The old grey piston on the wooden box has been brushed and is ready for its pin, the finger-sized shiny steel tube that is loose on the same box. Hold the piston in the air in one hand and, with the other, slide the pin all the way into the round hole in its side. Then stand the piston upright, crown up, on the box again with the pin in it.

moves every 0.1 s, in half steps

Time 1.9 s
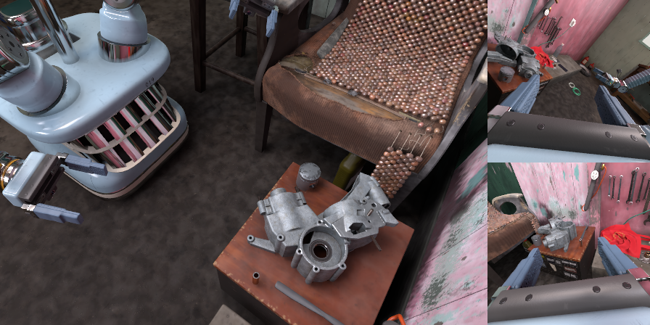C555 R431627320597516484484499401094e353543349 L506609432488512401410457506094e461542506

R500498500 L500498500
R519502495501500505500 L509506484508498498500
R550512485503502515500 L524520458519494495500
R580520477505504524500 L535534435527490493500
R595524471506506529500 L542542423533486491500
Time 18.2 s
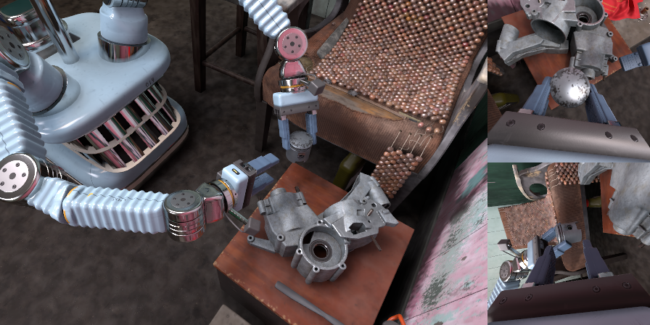C555 R516645347572530563486595472054e397630329 L536651367517580442405498470057e470563443

R473494487461496503540 L547558495507464500500
R471494486461498503532 L542568494505470499500
R469492485460498505500 L532576493503482499500
R468490484460496505500 L521578491501492498500
R468490484460496505500 L511572493
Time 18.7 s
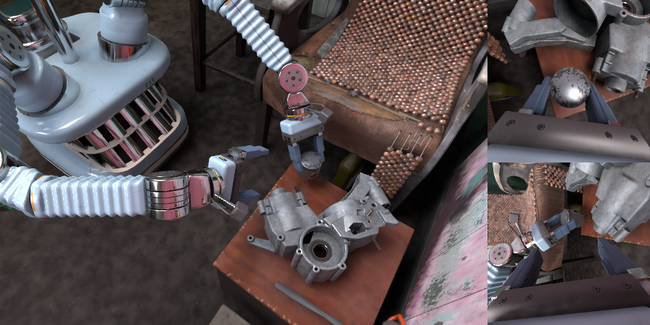C555 R509643343569551551484580442094e390617324 L545669365526582448411500454057e472577434

R468492484461496503500 L506560494
R471492486466496503500 L502544497
R475492488470496504500 L501530498
R486492492483498502500 L501512498
R493494496493500500500 L500502500
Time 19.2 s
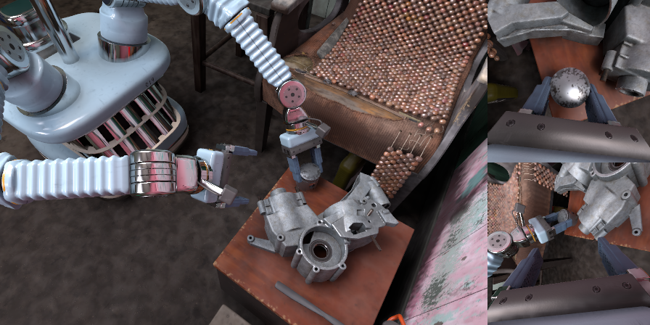C555 R503642340567563539484564424094e384606321 L545678364527581448411500454057e475585432

hold
R499496502
hold
L499498502500500500518
hold
hold
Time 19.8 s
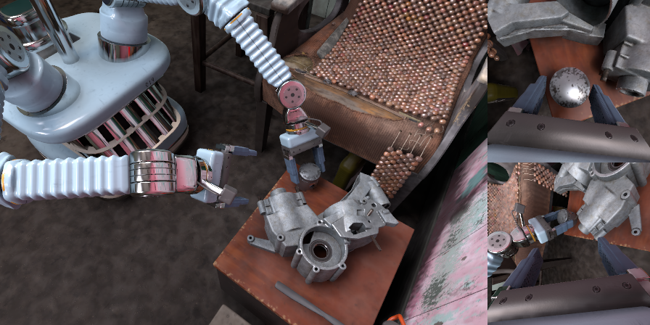C555 R503642340567564539484563424094e384606321 L545678364527581448411500454075e475585432

L500496500
L493482508
L484460523
L472436544500500500519
L463424562
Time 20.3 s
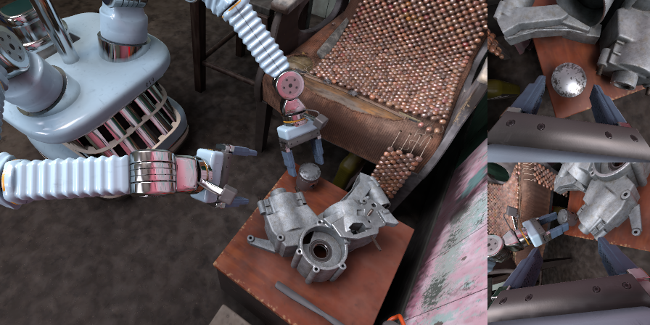C555 R503642340567563539484563424094e384606321 L543672368527581448411500454083e474577436

L457424567
L458434566
L468454548
L482476527
hold
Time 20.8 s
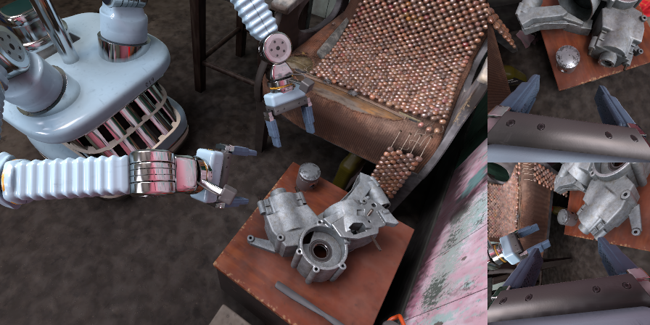C555 R503642340567563539484563424094e384606321 L535659381527581448411500454094e470559448

hold
hold
hold
hold
hold
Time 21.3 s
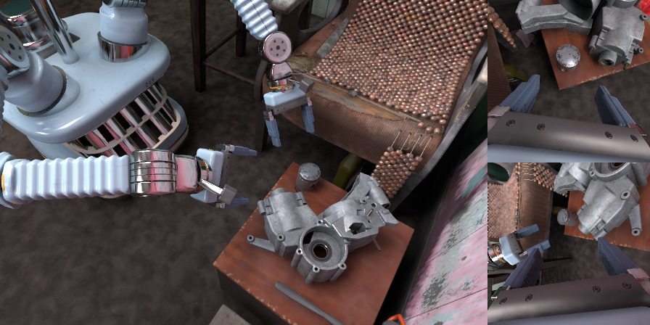C555 R503642340567563539484563424094e384606321 L535659381527581448411500454094e470559448

hold
hold
hold
hold
hold
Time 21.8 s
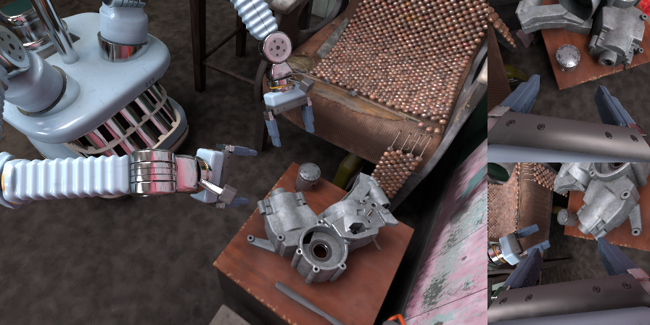C555 R503642340567563539484563424094e384606321 L535659381527581448411500454094e470559448

done
